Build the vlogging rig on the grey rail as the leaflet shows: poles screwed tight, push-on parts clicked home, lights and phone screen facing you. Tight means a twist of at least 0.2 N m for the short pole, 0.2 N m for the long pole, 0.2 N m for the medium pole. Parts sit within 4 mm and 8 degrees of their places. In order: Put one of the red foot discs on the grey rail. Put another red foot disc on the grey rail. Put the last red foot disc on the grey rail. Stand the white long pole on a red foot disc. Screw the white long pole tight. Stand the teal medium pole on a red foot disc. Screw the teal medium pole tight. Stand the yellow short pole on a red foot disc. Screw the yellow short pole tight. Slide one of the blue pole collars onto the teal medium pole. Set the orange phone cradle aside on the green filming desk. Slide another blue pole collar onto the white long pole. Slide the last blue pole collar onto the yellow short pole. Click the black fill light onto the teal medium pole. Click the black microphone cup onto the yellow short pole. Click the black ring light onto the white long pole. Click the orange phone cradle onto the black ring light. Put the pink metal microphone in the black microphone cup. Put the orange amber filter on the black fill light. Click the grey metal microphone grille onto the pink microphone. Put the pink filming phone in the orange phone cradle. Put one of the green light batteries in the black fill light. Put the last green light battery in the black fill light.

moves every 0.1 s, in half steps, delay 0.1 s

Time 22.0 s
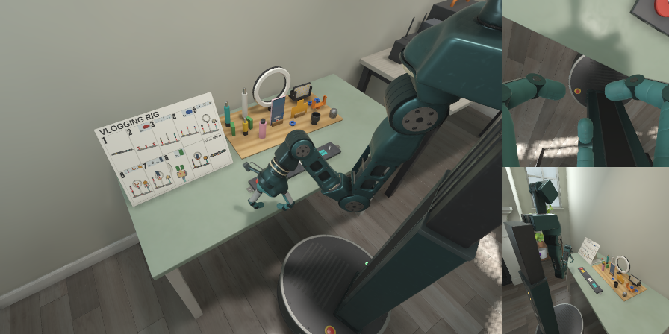C549 R515684367499600500588501547048t500468637i528516637m472516637e579672367

B500500517
R501500502 B502500506
B510500500
B523500499
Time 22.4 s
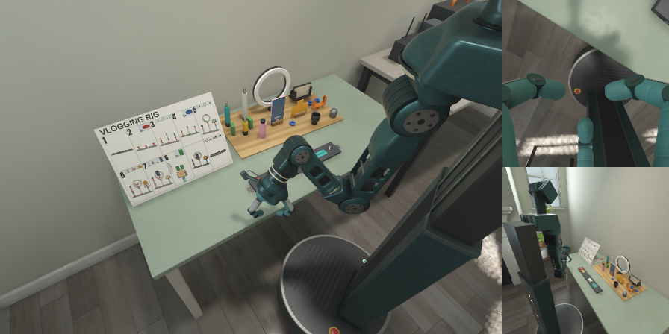C549 R514684361499600500585501553048t500468637i528516637m472516637e578672366

B537500499
B548500499
B556500499
B561500500
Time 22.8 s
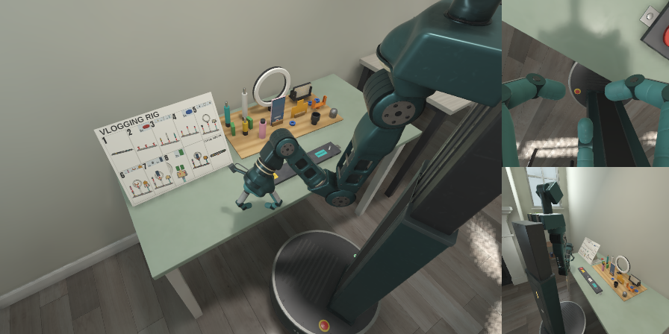C549 R503684370498600500585501552048t500468637i528516637m472516637e566672374

B561500500
B558500500
B552500500
R502498499 B544500500
